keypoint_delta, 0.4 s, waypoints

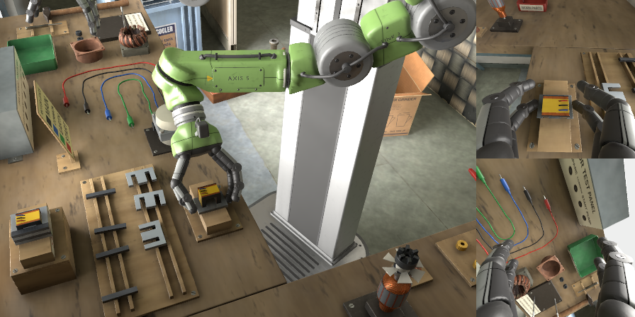R -416 521 1050, -20 98 -7, -98 -20 2, 126, tips 18 -74 147, 18 74 147, -18 74 147, -18 -74 147. L -46 645 582, 27 66 -70, -93 0 -36, 65, tips 18 41 146, 18 -41 147, -18 -35 146, -18 35 146. Base. Camera 695, 0 68 73, 100 0 0

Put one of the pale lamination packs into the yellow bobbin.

L496469499496500499505500502t500500500i500500500m500498500r500504500
